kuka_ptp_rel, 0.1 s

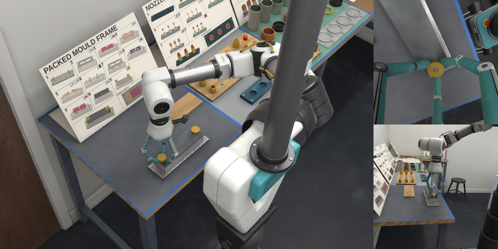R joints 53 41 -73 107 -119 90 118, 412 -105 864, 0 0 -100, -55 84 0, 23, tips 0 -18 197, 17 5 198, -13 12 198. Torso joints 469. Base. Camera -283 517 2182, 43 -46 -78, -72 -69 1

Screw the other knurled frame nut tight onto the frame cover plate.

PTP_REL {A1 -0.15, A2 0.18, A3 0.26, A4 -0.10, A5 0.27, A6 -0.11, A7 2.91}
GRIP(27.6)
SET_index({index_x -0.6, index_y 3.0, index_z -0.1})
SET_middle({middle_x -1.3, middle_y -0.7, middle_z 0.0})
